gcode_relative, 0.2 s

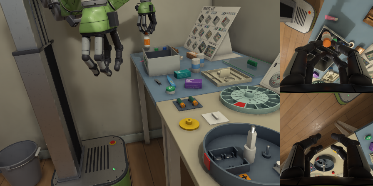R 224 -551 997, 0 0 -100, 54 84 0, 24, tips 18 -20 147, 18 20 147, -18 20 147, -18 -19 146. L 457 72 989, 0 1 -100, 89 46 0, 17, tips 19 17 146, 18 -16 146, -18 -5 147, -18 5 147. Base. Camera 246 -1069 1147, 10 91 -41, 98 -16 -11

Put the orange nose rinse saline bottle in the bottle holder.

T1 G91 G1 X0.0 Y0.0 Z0.0 A0.0 B0.0 C0.0 S24.6
T2 G91 G1 X-0.2 Y-2.8 Z-26.7 A0.0 B-0.3 C-1.0 S1.9
